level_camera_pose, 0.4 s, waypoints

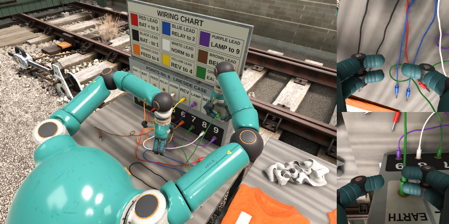R 221 636 776, 6 100 7, -79 0 61, 22, tips 0 -20 130, 12 19 131, -12 19 130. L -17 709 662, -2 100 -1, 29 1 96, 21, tips 0 20 129, 12 -18 131, -12 -19 130. Base. Camera 1705, 1 62 79, 100 -1 0
R555659444506600507421500561022t500500500i500500500m500500500 L496677416498600499529501596021t500500500i500500500m500500500 B500500500

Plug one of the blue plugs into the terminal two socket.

R562658419504600504424500565021 L519685405499600499526501597021t500501501
